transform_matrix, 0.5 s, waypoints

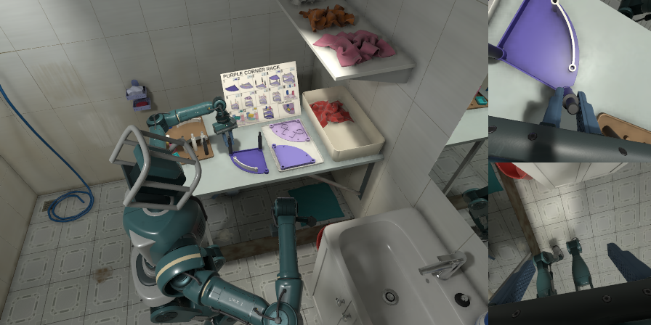R 380 -202 181, 0 0 -100, -18 -98 0, 110. L 403 435 86, 3 -34 -94, -100 -9 0, 20. Base. Camera 117 -654 1165, 21 64 -74, 93 -37 -6
right matrix: 0.985 -0.175 -0.001 0.380 -0.175 -0.985 -0.001 -0.202 0.000 0.001 -1.000 0.181; gripper: 0.110
left matrix: 0.084 -0.996 0.028 0.403 -0.935 -0.089 -0.342 0.435 0.343 0.002 -0.939 0.086; gripper: 0.020
base: 0.000 0.000 0.000

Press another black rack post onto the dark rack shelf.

right matrix: 0.985 -0.175 -0.001 0.381 -0.175 -0.985 -0.001 -0.201 -0.001 0.002 -1.000 0.181
left matrix: 0.085 -0.996 0.028 0.403 -0.936 -0.089 -0.341 0.434 0.342 0.003 -0.940 0.077; gripper: 0.000
